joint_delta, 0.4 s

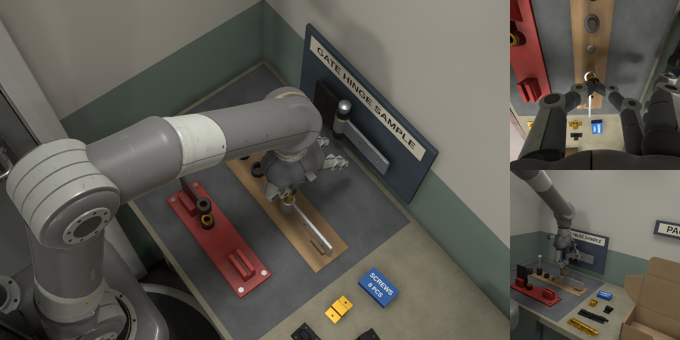R joints 4 8 4 118 -16 59 -15, 516 0 113, 8 0 -100, 100 -1 8, 0, tips 0 -12 175, 30 112 168, 0 7 178, -30 110 168. Torso joints 620. Camera 157 -364 1227, 26 35 -90, 79 -61 -1

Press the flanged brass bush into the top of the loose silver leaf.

R498506500507502482510500t500525485i500504496m500461473r500499500
